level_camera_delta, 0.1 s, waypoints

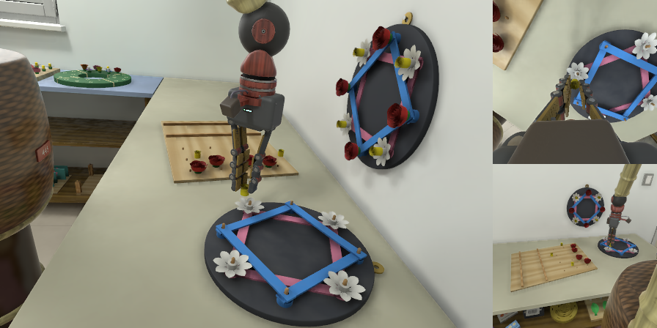R 28 289 536, -1 100 1, 87 1 -49, 17. Base. Camera 1161, 4 42 90, 100 -10 0

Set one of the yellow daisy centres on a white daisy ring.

R535501454499500500497 B500500500
